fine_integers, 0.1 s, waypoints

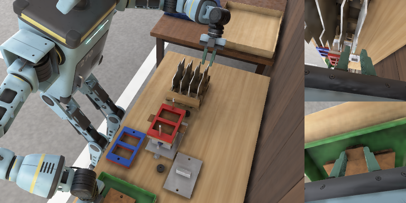R 376 -516 30, -2 -1 -100, 4 100 -1, 39. L 577 208 199, 0 -53 -85, 100 -1 0, 24. Base. Camera 714 -720 1005, -27 59 -77, 92 39 -2
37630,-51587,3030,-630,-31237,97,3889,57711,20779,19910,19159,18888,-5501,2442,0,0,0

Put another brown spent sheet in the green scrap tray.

37681,-51549,2634,-642,-31292,88,5589,57670,20759,19913,19217,18827,-5407,2442,-6,-16,-4
